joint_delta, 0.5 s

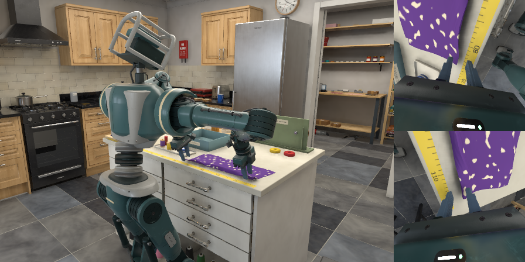R joints 100 85 -125 134 -126 59 -34, 356 -326 36, 35 0 -94, 93 7 35, 30. L joints 108 8 -129 129 -119 63 41, 330 50 36, 35 2 -94, -94 -5 -35, 30. Torso joints 443. Base. Camera -635 -977 512, 70 68 -23, 70 -72 0

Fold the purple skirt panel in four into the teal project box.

R566342599357831678548530 L554565595391854476044530 B500500500
